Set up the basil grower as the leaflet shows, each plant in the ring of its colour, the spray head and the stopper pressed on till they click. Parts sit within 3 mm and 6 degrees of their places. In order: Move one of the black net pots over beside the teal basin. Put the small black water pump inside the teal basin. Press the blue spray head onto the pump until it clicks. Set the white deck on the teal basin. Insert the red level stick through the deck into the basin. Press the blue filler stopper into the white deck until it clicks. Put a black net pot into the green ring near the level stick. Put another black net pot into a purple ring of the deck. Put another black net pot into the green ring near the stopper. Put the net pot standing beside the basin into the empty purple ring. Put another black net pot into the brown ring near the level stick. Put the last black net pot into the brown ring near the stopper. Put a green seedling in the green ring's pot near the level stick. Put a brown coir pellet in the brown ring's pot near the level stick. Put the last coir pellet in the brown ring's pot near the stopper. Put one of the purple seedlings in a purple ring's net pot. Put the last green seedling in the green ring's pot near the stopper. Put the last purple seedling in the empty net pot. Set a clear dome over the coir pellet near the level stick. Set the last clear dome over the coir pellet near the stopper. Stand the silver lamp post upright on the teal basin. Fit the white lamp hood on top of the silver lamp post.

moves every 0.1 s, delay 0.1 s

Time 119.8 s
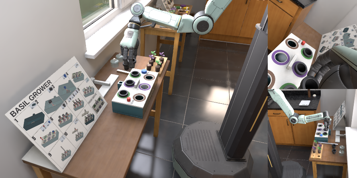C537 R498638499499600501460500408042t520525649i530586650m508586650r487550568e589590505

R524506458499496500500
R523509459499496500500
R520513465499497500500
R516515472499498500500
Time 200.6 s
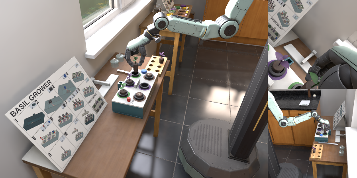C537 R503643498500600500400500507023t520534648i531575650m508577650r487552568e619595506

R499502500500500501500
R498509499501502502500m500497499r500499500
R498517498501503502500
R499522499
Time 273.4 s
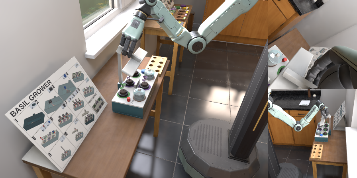C537 R494615476468594507469497405008t520541649i531568650m508568649r487552567e582616505

hold
hold
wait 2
R500494501
R499488501
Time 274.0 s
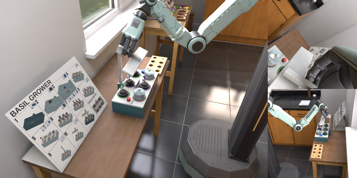C537 R494614475467594507469497405008t520541649i531568650m508568649r487552567e582616505

R499483500t503526490
R500480500
R501479500
R501481500
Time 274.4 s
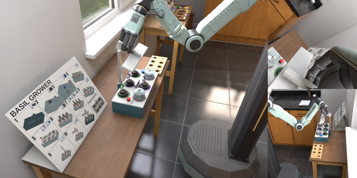C537 R494607476468594507469497405008t520541649i532568650m508568650r487552567e579613505

R500484500
R500487500
R500492500
hold
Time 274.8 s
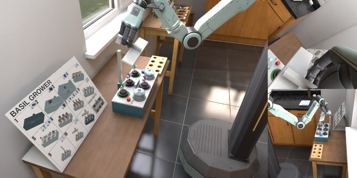C537 R494600476468594507469497405008t520541649i532568650m508568650r487552567e575609505

R500500500
hold
hold
hold
R499501500498500495500
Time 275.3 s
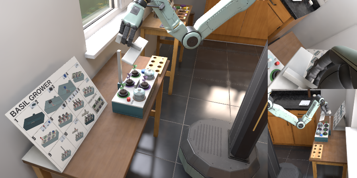C537 R494600476468594507469497405008t520541649i532568650m508568650r487552567e575609505

R498504501496500491500
R497504502495499490500t502526490m500488494
R498504501495499490500
hold
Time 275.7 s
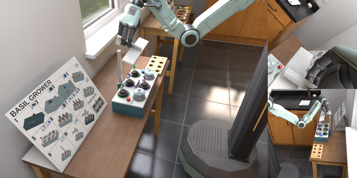C537 R494601476478598503469496405008t520541649i532568650m508568650r487552567e572606506

hold
hold
hold
R498504501499501497500
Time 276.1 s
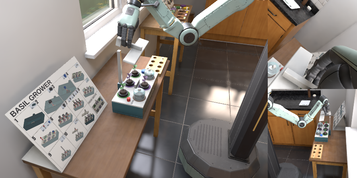C537 R494602476483599500469495405008t520541649i532568650m509568650r487552567e571605507

R498509501499501495500
R499511501499501497500
R500511501
R500515500
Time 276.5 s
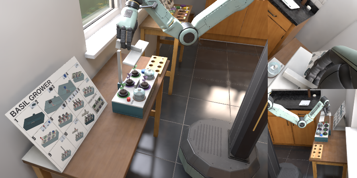C537 R493606476487599499468495405008t520541649i532568650m509568650r487552567e571605508

R500518500
R500517500
R500513500
R500508500500500499500
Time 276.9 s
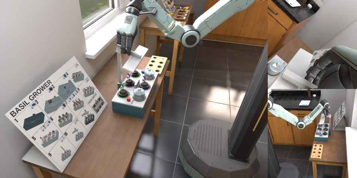C537 R493612476487599499468495405008t520541649i532568650m509568649r487552567e574608508

R500504500
hold
hold
hold
hold
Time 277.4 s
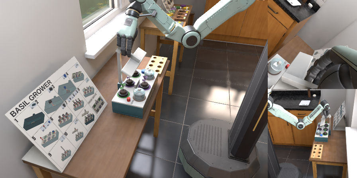C537 R493614476487599499468495405008t520541649i532568650m509568649r487552567e575609508

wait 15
Rt504526491
hold
hold
hold
hold
hold
hold
hold
hold
hold
hold
hold
hold
hold
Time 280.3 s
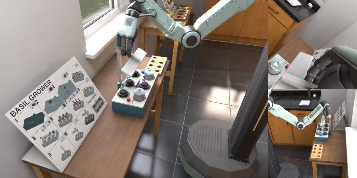C537 R493614476488599499468495405008t520541649i532568650m509568649r487552567e575609508

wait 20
Rt505527490m498489495
hold
hold
hold
hold
hold
hold
hold
hold
hold
hold
hold
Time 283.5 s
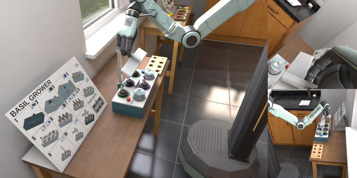C537 R493614476488599499468495405008t520541649i532568650m508568649r487552567e575609508

hold
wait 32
Rt504527490i496487495
hold
hold
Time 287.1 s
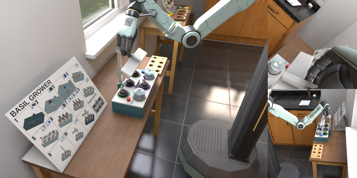C537 R493614476488599499468495405008t520541649i531568650m508568649r487552567e575609508

hold
hold
hold
hold
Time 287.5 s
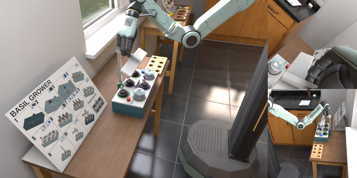C537 R493614476488599499468495405008t520541649i530568650m508568649r487552567e575609508

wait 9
Rt503527489
hold
hold
hold
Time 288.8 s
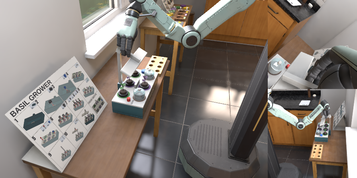C537 R493614476488599499468495405008t519541649i530569650m508568649r487552567e575609508

R500500501499500497500
R498500501498500495500t505535485i498483493m499485493
R497500501498500493500t505537484i497482493m498484492
R496501501497499491500t505537483i497481492
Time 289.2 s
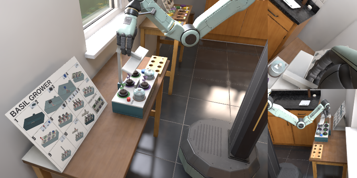C537 R494613476492600497468495405007t520542648i530568650m509568649r487552567e573607508

R496501502497499489500m498483491
R496501502497499489500
R496502502496499489500
R495500502496500489500
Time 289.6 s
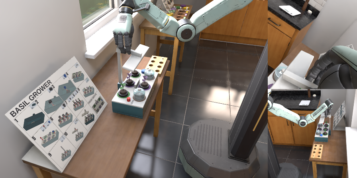C537 R493611476509599492469495405007t520542648i530569650m507568649r487552567e567601510

R496499502496500489500
R497498501497499490500
R498498500497499492500
R498497500497500494500
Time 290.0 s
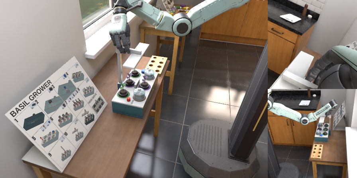C537 R492610476524596487469495405007t520542648i530569650m507568649r487552567e562594511

R498497501498500496500
R499497501499500497500
hold
R500499500
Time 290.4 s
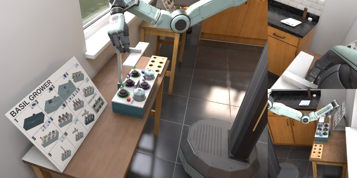C537 R492609476530594485469494405007t520542648i530569650m507568649r487552567e560590512

Rt504537484
hold
Rt504537483r500496502
hold
hold
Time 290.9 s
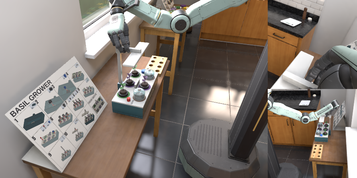C537 R492610476530594485469494405007t519542648i530568650m507568649r487552567e560590512

Rr500497502
hold
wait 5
R500501500
R501503500501500501500
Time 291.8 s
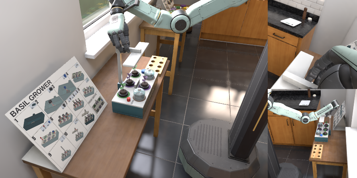C537 R492610476530594485469494405007t519542648i530568650m507568649r487545571e560590512

R501505500
R501506500500500501500
R500508500
R500508500
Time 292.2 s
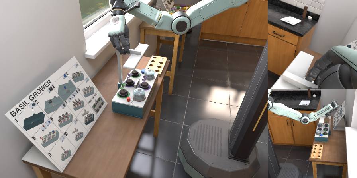C537 R492612476528595485469495405007t519542648i530568650m507568649r487545571e561591512

R500507500
R501505500
R501504500
R500503500
